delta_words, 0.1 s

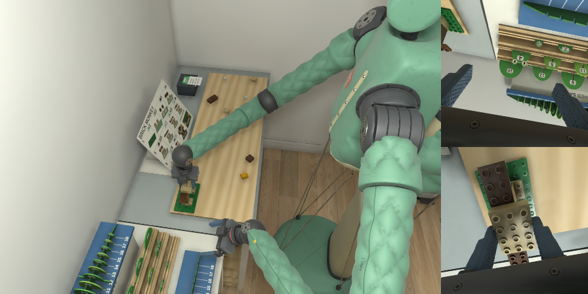R -160 1232 814, 0 100 0, 99 0 -14, 47. L -54 1161 526, -74 64 18, -24 0 -97, 110. Base. Camera 2112, -1 77 64, 100 1 0

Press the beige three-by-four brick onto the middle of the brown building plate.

R down 1 away 1 tipaway 0 open 11 L left 2 down 1 tipaway 0 B500500500
